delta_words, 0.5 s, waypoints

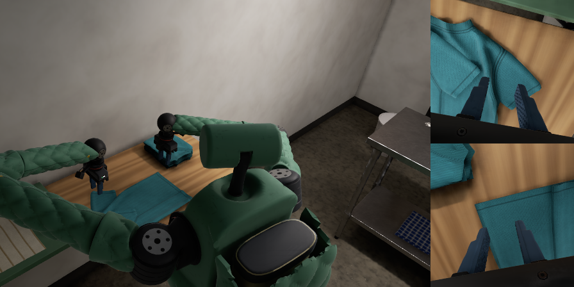R -81 1198 1462, 0 100 0, 73 0 -69, 37. L -338 1198 1226, 0 100 0, -73 0 68, 37. Camera 2153, 8 59 80, 99 -13 0

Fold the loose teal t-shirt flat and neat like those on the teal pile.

R left 23 down 34 away 23 close 6 L left 15 down 34 away 74 ccw 1 close 6
